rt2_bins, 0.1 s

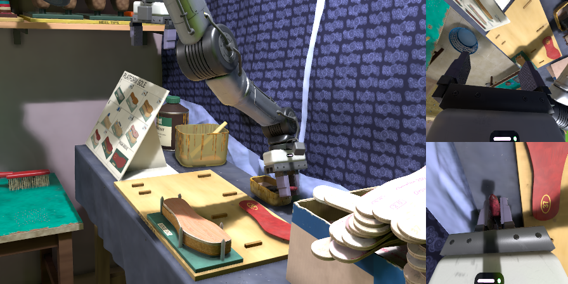R 385 -477 56, -26 -33 -91, -80 60 1, 15. L 374 -66 388, 0 0 -100, 0 -100 0, 94. Camera -696 -827 493, 85 45 -27, 48 -88 5

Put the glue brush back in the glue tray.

0 128 128 128 128 128 128 235 128 128 128 128 128 128 0
